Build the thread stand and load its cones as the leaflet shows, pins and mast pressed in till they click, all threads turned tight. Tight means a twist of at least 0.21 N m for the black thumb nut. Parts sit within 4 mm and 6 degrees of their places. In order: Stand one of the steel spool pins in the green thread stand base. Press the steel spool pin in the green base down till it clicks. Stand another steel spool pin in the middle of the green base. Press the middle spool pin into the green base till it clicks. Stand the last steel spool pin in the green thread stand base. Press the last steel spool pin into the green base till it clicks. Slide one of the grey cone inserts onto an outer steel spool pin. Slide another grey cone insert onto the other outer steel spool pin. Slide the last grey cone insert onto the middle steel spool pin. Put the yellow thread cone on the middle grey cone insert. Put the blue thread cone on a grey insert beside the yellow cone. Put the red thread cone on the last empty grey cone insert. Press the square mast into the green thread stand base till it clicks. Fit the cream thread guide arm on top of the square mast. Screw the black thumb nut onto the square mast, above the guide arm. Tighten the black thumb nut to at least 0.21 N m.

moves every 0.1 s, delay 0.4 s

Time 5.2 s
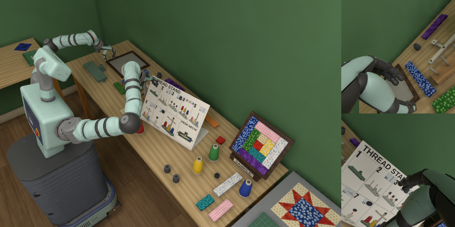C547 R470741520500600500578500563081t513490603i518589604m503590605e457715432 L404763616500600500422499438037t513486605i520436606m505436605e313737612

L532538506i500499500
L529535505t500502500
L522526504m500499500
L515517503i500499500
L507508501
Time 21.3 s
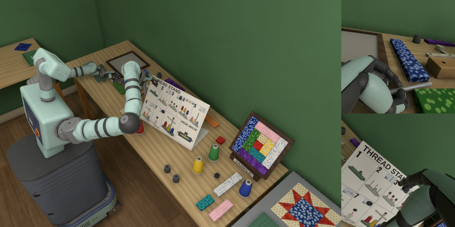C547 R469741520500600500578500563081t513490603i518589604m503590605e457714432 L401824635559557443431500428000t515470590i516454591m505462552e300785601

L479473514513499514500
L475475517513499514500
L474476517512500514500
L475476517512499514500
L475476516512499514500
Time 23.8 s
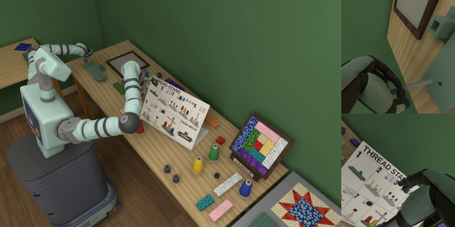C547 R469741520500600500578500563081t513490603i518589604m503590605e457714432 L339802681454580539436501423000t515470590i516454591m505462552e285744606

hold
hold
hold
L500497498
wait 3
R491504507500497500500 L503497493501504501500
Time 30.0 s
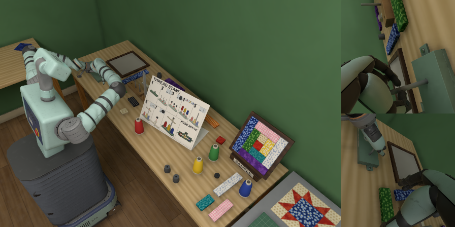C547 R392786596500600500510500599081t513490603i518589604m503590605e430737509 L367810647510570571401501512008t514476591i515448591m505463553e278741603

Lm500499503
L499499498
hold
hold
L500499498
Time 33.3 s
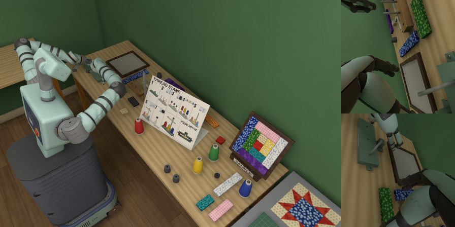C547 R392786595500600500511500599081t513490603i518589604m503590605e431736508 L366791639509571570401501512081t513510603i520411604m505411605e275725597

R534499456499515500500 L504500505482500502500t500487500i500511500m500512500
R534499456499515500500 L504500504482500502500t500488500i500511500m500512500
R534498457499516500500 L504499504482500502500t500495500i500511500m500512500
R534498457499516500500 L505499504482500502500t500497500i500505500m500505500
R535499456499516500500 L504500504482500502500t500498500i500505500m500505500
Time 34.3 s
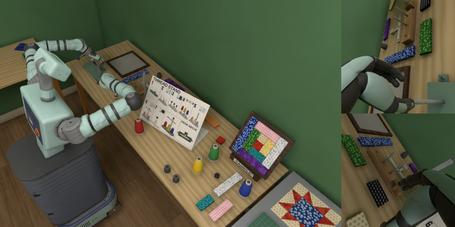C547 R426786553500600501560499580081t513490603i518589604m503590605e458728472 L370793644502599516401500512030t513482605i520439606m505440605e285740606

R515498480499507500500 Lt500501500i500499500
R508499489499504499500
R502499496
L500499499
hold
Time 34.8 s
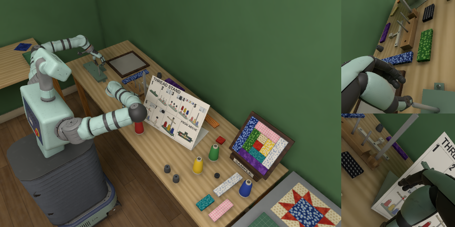C547 R441786535500600501576500565081t513490603i518589604m503590605e462726456 L371793645500600499401500512024t513478604i520443605m505442605e289744608

hold
hold
R500499498
R501499497
hold
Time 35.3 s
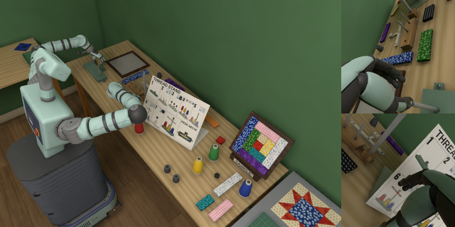C547 R442786533500600500577500563081t513490603i518589604m503590605e462726455 L371793645500600500401500512026t513480604i520441605m505441605e289744608

hold
R499498499
hold
L500501499
L501505501
L500508501
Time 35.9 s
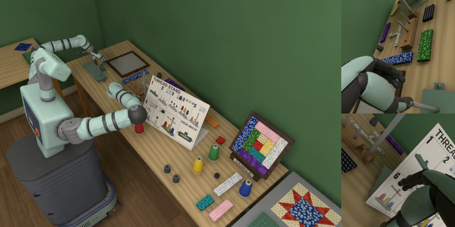C547 R442786533500600500577500563081t513490603i518589604m503590605e462726455 L371793645500600500401500512026t513480604i520441605m505441605e289744608

L499508498
L498507496
L498508495
L499508496t500502501
hold
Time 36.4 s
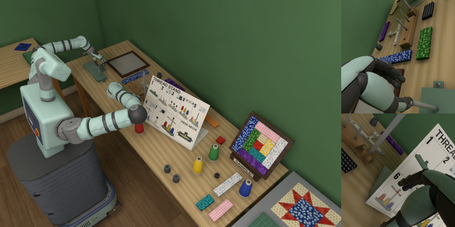C547 R442786533500600500577500563081t513490603i518589604m503590605e462726455 L371797646500600500401500512025t513479604i520441605m505441605e290746608

hold
L500493500t501507501i500497500m500496500
L503482498t501508501
L516473491500499499500t501505500i500497500
L529473483500498500500t500501500e516495505
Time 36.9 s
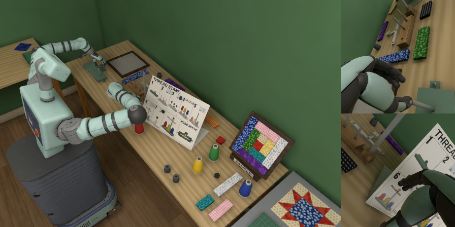C547 R442786533500600500577500563081t513490603i518589604m503590605e462726455 L371798644500600500401500512025t512479604i520441605m505441605e289746608

L538482477501498500500t500499500e523499507
L544491476501497500500
L545496476500497499500
L544499476500498499500
L544499477500498500500
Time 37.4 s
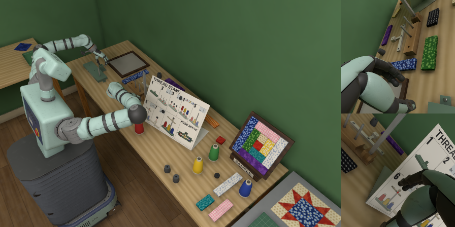C547 R442786533500600500577500563081t513490603i518589604m503590605e462726455 L382789639500600500400500510035t513485605i520438605m505438605e294743609

L544498476500498500500
L544497475500498499500
L544498476500497499500
L544499476501497499500
L543501476501498499500
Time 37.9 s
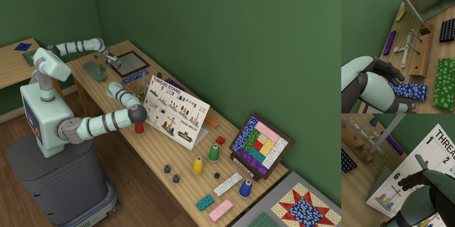C547 R442786533500600500577500563081t513490603i518589604m503590605e462725455 L407788626499600500400499505034t513484605i520438605m505438605e313748612

L539506479500498500500
L533511482500498500500
L523512487
L514509492501499499500
L505505496
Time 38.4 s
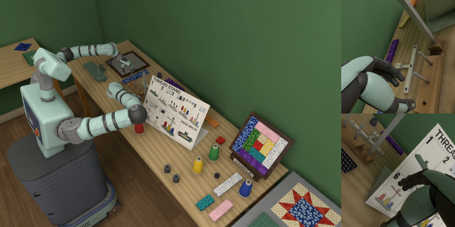C547 R442786533500600500577500563081t513490603i518589604m503590605e462725455 L431789614499600500400499501034t513484605i520438605m505438605e334751610

L500501498
hold
hold
hold
L499510499t499496500i500503500m500503500
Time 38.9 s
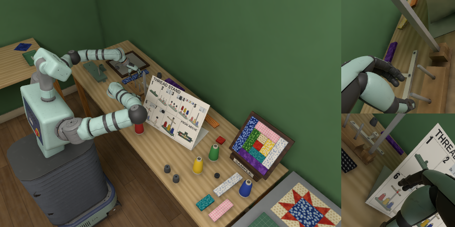C547 R442786533500600500577500563081t513490603i518589604m503590605e462725455 L438794610500600500400500499034t513484605i520438605m505438605e341753607

L498522499t499494500i500505500m500505500e501510499
L498528499t500494500i500505500
L498528500t500495500i500505500m500505500
L499524499t500495499i500502500m500502500
L499518499t500499500i500502500m500502500
L499509499
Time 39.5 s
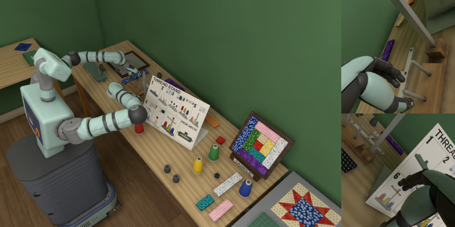C547 R442786533500600500577500563081t513490603i518589604m503590605e462726455 L438803610500600500400500499025t513479605i520442605m505442605e341757607

Lt500501500
hold
hold
Lt500495500i500505500m500505500
hold
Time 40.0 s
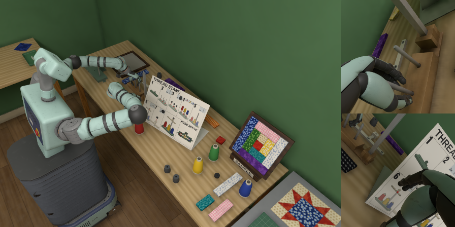C547 R442786533500600500577500563081t513490603i518589604m503590605e462726455 L438811610500600500400500499019t513477605i520445605m505445605e341761606

L499498498t500495500i500505500m500505500
Lt500495500i500505500m500505500
Lt500495500i500505500m500505500
Lt500495500i500506500m500505500
Lt500495500i500506500m500505500
Lt500498499i500502499m500501499
Lt500495497i499502498m500502498
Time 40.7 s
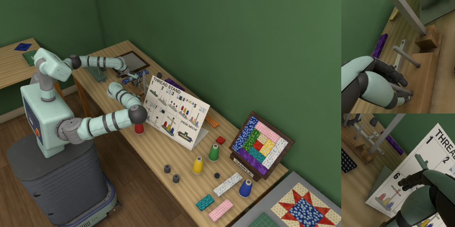C547 R442786533500600500577500563081t513490603i518589604m503590605e462726455 L438811610500600500400500499006t513470605i520452606m505451605e341761606

Lt500494497
Li499502499m500504499
Lt500495499
hold
Li499503499m500503499
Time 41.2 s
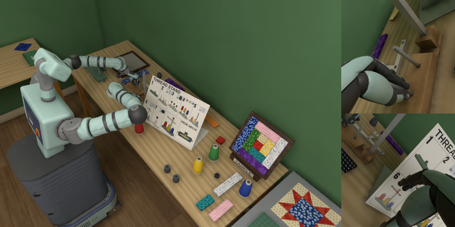C547 R442786533500600500577500563081t513490603i518589604m503590605e462726455 L438811610500600500400500499000t513468604i520457606m505454605e341761606

hold
hold
L499487499
L499476500
L496471504500499500500
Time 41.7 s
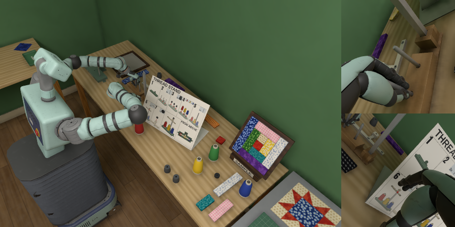C547 R442786533500600500577500563081t513490603i518589604m503590605e462726455 L438811610500600500400500499000t513467604i520456606m505455606e341761606

L490472510500498500500
L481478522500496500500
L472484534500495500500
L468487539499494500500
L467488539500494500500
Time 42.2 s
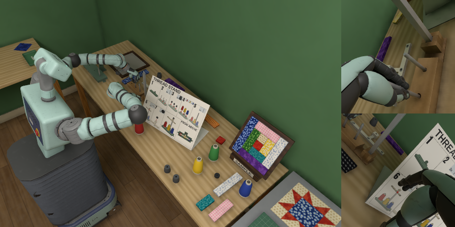C547 R442786533500600500577500563081t513490603i518589604m503590605e462726455 L437802611500600500400500498000t513467604i520456606m505455606e339756608

L468488539500494500500
L467489539500494500500
L464491536501494500500e480492503
L460494532501493500500
L456498527500493500500
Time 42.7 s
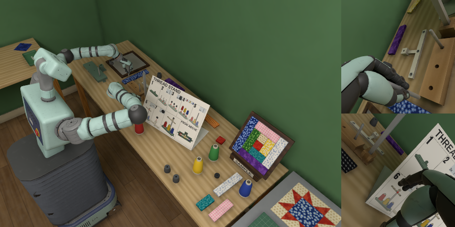C547 R442786533500600500577500563081t513490603i518589604m503590605e462726455 L421795631500600500401500488000t513467604i520456606m505455606e326752612

L453503521500494501500
L451507516500494501500
L451508513500494500500
L451509512500494500500
L451509512500494500500
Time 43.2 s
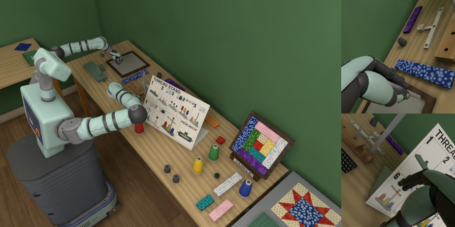C547 R442786533500600500577500563081t513490603i518589604m503590605e462726455 L400793649500600500403500476000t513467604i520456606m505455606e309749612

L451509511500494500500
L451509511500494501500m500504498
L454509511500494501500
L460509510500495500500
L474511505500497500500
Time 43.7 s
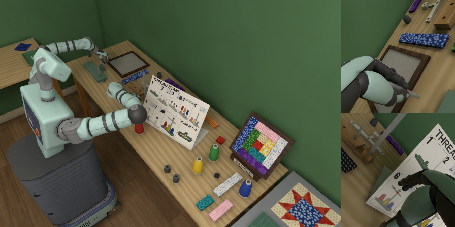C547 R442786533500600500577500563081t513490603i518589604m503590605e462726455 L373798657501600500406501465000t513467604i520456606m505455606e289744608

L488512502i500502499
L496507500500499501500t501494499
L499501499
hold
hold
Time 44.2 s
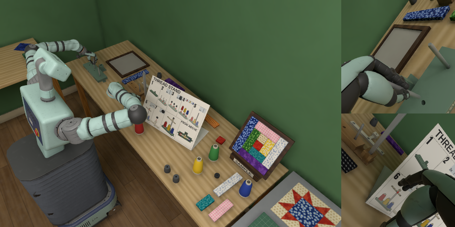C547 R442786533500600500577500563081t513490603i518589604m503590605e462726455 L353805662501600500410500457000t513467604i520456606m506455605e281741604

L499501498i499503499m499503499
L499504499
L499505499
L499504499t499494498
Lt499495498
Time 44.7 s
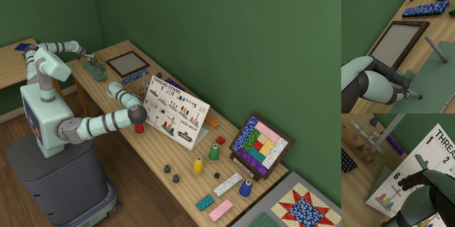C547 R442786533500600500577500563081t513490603i518589604m503590605e462726455 L353807663500600500410500457000t514467605i521456606m506455605e281742604

L500500498t499496498
hold
hold
Lm500502499
Lt499500500i500498500m501498499
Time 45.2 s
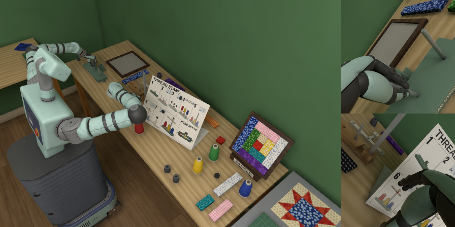C547 R442786533500600500577500563081t513490603i518589604m503590605e462726455 L352809663500600500410500456000t514466605i521456605m505455606e282743605

Lt499508501i501491501m501491500
Lt499513501i500485501m500487500
Lt500512500i500486500m500488500
Li499491499
Li499497499m500498500
hold
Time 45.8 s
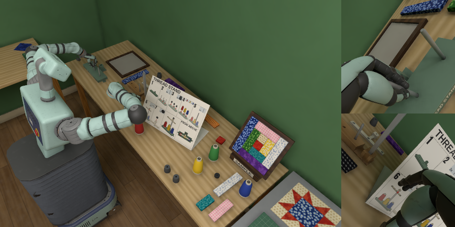C547 R442786533500600500577500563081t513490603i518589604m503590605e462726455 L352810663500600500410500457007t513470605i521452606m505450605e282743605

hold
hold
L500499498
hold
hold
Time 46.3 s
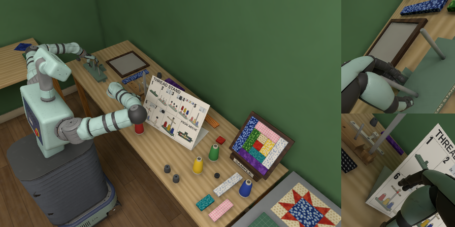C547 R442786533500600500577500563081t513490603i518589604m503590605e462726455 L352810663500600500410500457026t513480604i520441605m505441605e282743605

hold
L499496498
L499486498
L500473499
L502462499
L504460500
L509472503
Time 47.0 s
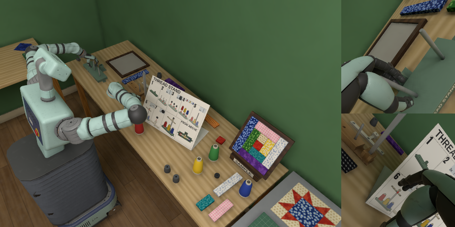C547 R442786533500600500577500563081t513490603i518589604m503590605e462726455 L352808662500600500410500457026t513480604i520441605m505441605e281742604

L513488505e514506508
L510496504
hold
hold
hold
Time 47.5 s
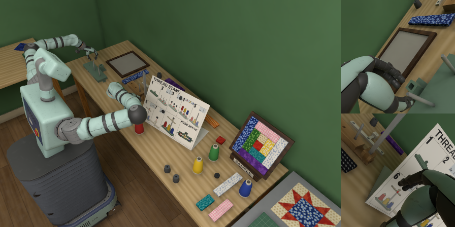C547 R442786533500600500577500563081t513490603i518589604m503590605e462726455 L356794664500600500410500457026t513480604i520441605m505441605e283738605

hold
L503503502
L506508505
L503507502
L498504497
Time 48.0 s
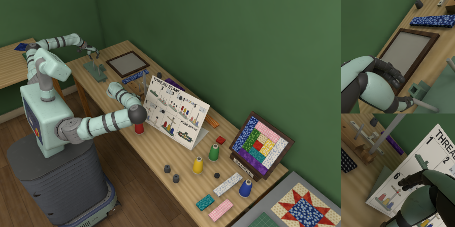C547 R442786533500600500577500563081t513490603i518589604m503590605e462726455 L357793665500600500410500457026t513480604i520441605m505441605e284738605

L495502493
L494501493t500501500
L496505495
L498508498
L499507499t500502500
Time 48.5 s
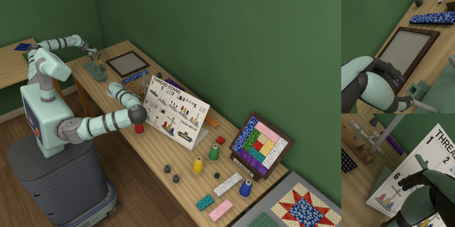C547 R442786533500600500577500563081t513490603i518589604m503590605e462726455 L358796666500600500410500457026t513479604i520441605m505441605e285741606

hold
Lt500502501
hold
L500500499t500506501i500497500m500496500
L501490498t500507501
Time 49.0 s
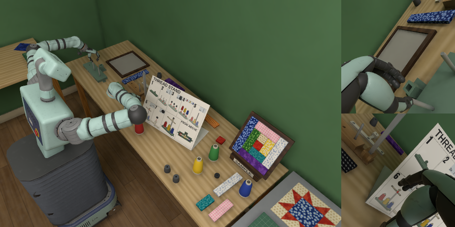C547 R442786533500600500577500563081t513490603i518589604m503590605e462726455 L357798664500600500410500457026t513480604i520441605m505441605e284740605

L506479495t500507501m500497500
L520476484t500502500
L535481472t500499499
L543485467
L544487467
L544488467t500499500
L543488467
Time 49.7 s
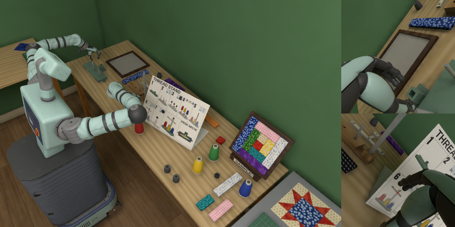C547 R442786533501600500577500563081t513490603i518589604m503590605e462726455 L363791660500600500410500456035t512486605i520438605m505438605e285738606

L544489467
L544490466
L544493466
L544497467e538507505
L544502467e541507503
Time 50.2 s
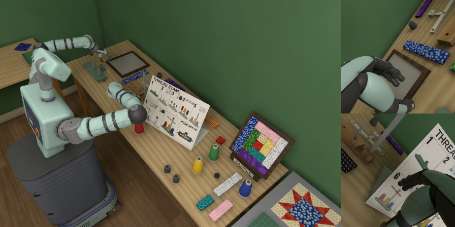C547 R442786533500600500577500563081t513490603i518589604m503590605e462726455 L387785642500600500410500456034t513484604i520438605m505438605e298742610

L543506467
L543509467
L543510467
L543511467
L542510468
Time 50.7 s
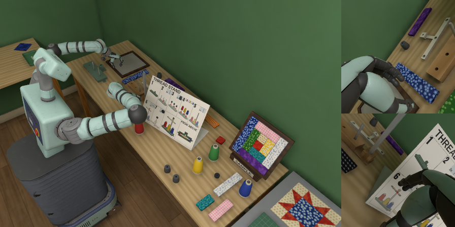C547 R442786533500600500577500563081t513490603i518589604m503590605e462726455 L412785625500600500410500457033t513484604i520438605m505438605e319746612

L540509470
L536509472
L527507479
L517504486
L508501493
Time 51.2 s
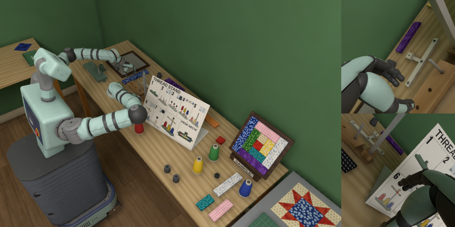C547 R442786533500600500577500563081t513490603i518589604m503590605e462725455 L435791607499600500410499457033t513484604i520438605m505438605e343751607

hold
hold
hold
hold
hold
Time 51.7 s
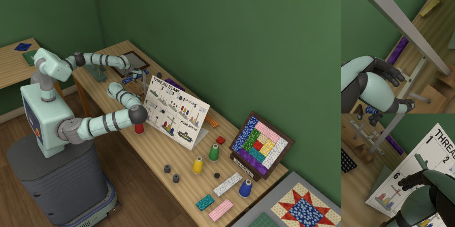C547 R442786533500600500577500563081t513490603i518589604m503590605e462725455 L447794599500600500410500457033t513484604i520438605m505438605e352753603

hold
L498499500
hold
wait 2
L499509499t500496500i500504500m500505500
L499521499
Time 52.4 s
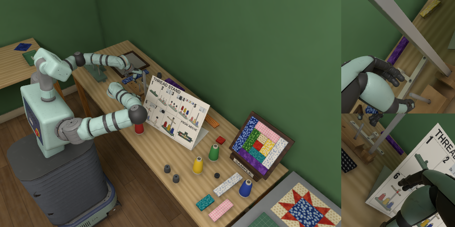C547 R442786533500600500577500563081t513490603i518589604m503590605e462726455 L446794599500600500410500457033t513484604i520438605m505438605e352753603

L499528499t500496500i500504500m500505500
L498529499t500496500i500504500m500504500
L498524499t500499500i500500501m500501500
L499518499t500495499i500502500m500503499
L499509499t500501500i500501500m500501500
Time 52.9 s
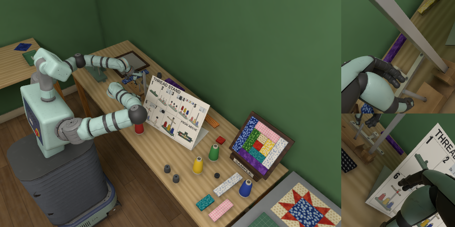C547 R442786533500600500577500563081t513490603i518589604m503590605e462726455 L446803599500600500410500457026t513480604i520442605m505442605e351758602

Lt500496499i500503499m500503499
Lt500500501i500501500m500500501
Lt500498500i500502500m500501500
Lt500500501m500501500
Lt500496500i500505500m500505500
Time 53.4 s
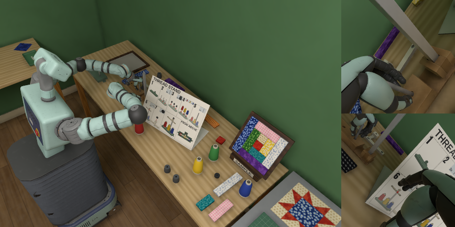C547 R442786533500600500577500563081t513490603i518589604m503590605e462725455 L446811599500600500410500457018t513476604i520445605m505446605e351763601

Lt500496500i500505500
Lt500495500i500505500m500505500
Lt500496500i500505500m500505500
Lt500496500i500505500m500505500
Lt500495500i500505500m500505500
Lt500495500i500505500m500505500
Lt500498499i500502499m500501499
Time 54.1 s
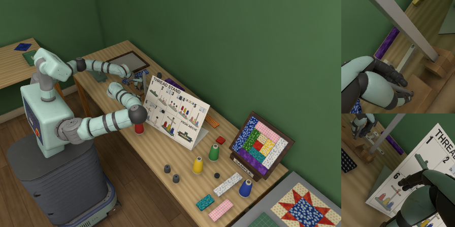C547 R442786533500600500577500563081t513490603i518589604m503590605e462726455 L446811599500600500410500457007t513471605i520452605m505452605e351762602

L499499499t500495498i499502498m500502498
hold
Lt500493498i499503499m500504499
hold
hold
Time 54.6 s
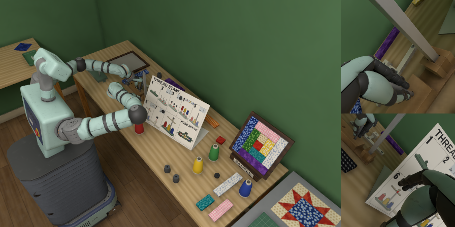C547 R442786533500600500577500563081t513490603i518589604m503590605e462726455 L446811599500600500410500457001t513469605i520456605m505455605e351763602

hold
L499487500
L499475500
L495470504
L490470510e493483507
